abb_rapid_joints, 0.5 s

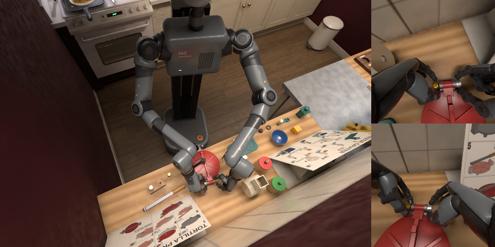R joints 33 20 -36 83 32 -59 62, 652 -18 38, -10 54 -83, 97 -12 -20, 8, tips 17 31 122, 25 66 125, 6 45 64, -14 43 57. L joints 58 31 -60 68 70 -73 80, 647 58 36, -41 -51 -76, -70 -36 62, 14, tips 16 -25 123, 25 -68 125, 6 -44 68, -13 -41 60. Torso joints 726. Base. Camera 810 -173 1070, -44 10 -89, 14 99 4
T_ROB_R: MoveAbsJ [32.7,20.1,-36.5,83.3,31.9,-58.8,62.0], vmax, fine, tool0;
T_ROB_R: g_MoveTo 8.1;
T_ROB_R: Set_thumb [17.0,31.0,122.5];
T_ROB_R: Set_index [25.2,66.1,125.0];
T_ROB_R: Set_middle [5.6,45.1,63.8];
T_ROB_R: Set_ring [-13.5,42.5,56.7];
T_ROB_L: MoveAbsJ [58.0,30.7,-59.6,67.9,69.8,-72.6,79.8], vmax, fine, tool0;
T_ROB_L: g_MoveTo 14.3;
T_ROB_L: Set_thumb [16.1,-25.1,123.5];
T_ROB_L: Set_index [25.4,-68.0,124.7];
T_ROB_L: Set_middle [5.6,-43.7,67.8];
T_ROB_L: Set_ring [-13.4,-41.4,59.9];
Set_torso [725.7];
Set_base [0.0,0.0,0.0];

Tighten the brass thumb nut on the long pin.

T_ROB_R: MoveAbsJ [27.4,20.4,-37.0,86.9,24.0,-50.2,63.1], vmax, fine, tool0;
T_ROB_R: g_MoveTo 9.1;
T_ROB_R: Set_thumb [15.8,30.0,122.6];
T_ROB_R: Set_index [25.1,65.7,124.9];
T_ROB_R: Set_middle [5.6,44.6,63.8];
T_ROB_R: Set_ring [-13.3,41.7,57.2];
T_ROB_L: MoveAbsJ [62.9,23.9,-58.2,52.0,78.0,-79.2,71.8], vmax, fine, tool0;
T_ROB_L: g_MoveTo 13.1;
T_ROB_L: Set_thumb [17.1,-26.0,123.2];
T_ROB_L: Set_index [25.2,-67.3,124.9];
T_ROB_L: Set_middle [5.6,-43.5,74.2];
T_ROB_L: Set_ring [-13.2,-40.3,66.5];
Set_base [-0.1,0.0,0.0];
